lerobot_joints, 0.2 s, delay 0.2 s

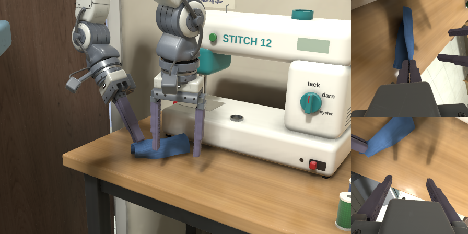R joints -38 58 90 8 30 -32, 661 129 821, 0 8 -100, 89 -45 -4, 69. L joints 37 58 130 96 40 -115, 598 230 805, 35 -53 -77, 24 -74 62, 2. Torso joints 744. Camera 515 -621 1148, 18 93 -33, 98 -19 1
{"right_j1.pos": -37.6, "right_j2.pos": 57.5, "right_j3.pos": 90.1, "right_j4.pos": 7.6, "right_j5.pos": 30.1, "right_j6.pos": -31.9, "right_grip.pos": 86, "left_j1.pos": 36.8, "left_j2.pos": 58.4, "left_j3.pos": 129.9, "left_j4.pos": 96.3, "left_j5.pos": 39.7, "left_j6.pos": -114.8, "left_grip.pos": 3, "t1.pos": 743.9}

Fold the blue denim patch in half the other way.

{"right_j1.pos": -40.9, "right_j2.pos": 59.2, "right_j3.pos": 86.0, "right_j4.pos": 0.7, "right_j5.pos": 34.3, "right_j6.pos": -7.2, "right_grip.pos": 86, "left_j1.pos": 43.1, "left_j2.pos": 64.0, "left_j3.pos": 131.9, "left_j4.pos": 104.3, "left_j5.pos": 49.0, "left_j6.pos": -112.7, "left_grip.pos": 0, "t1.pos": 743.9}
